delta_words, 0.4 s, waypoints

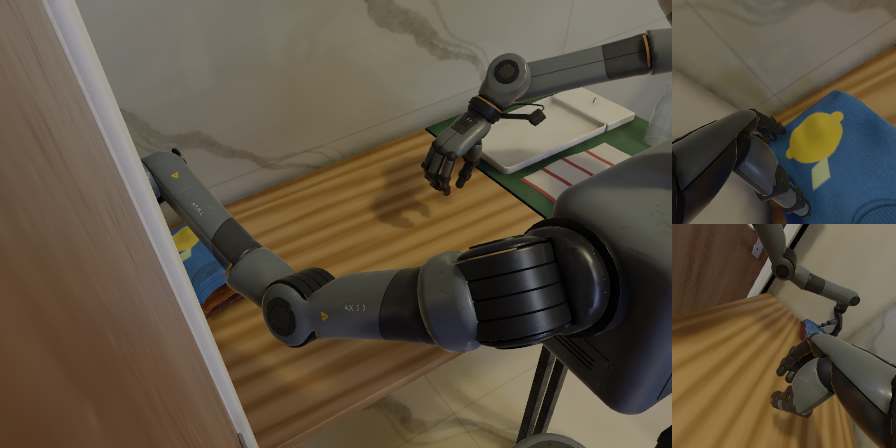R 166 651 826, -13 99 -7, -85 -15 -50, 23, tips 17 27 124, 25 66 125, 6 66 125, -14 67 121. L -410 689 734, 9 99 -11, 62 -14 -77, 96, tips 17 10 123, 29 -103 124, 6 -105 125, -18 -104 121. Base. Camera 766, -6 66 75, 100 10 0

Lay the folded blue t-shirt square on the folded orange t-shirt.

Rt500500500i500500500m500500500r500500500 L down 9t500499500i500500500m500500500r500500500 B500500500
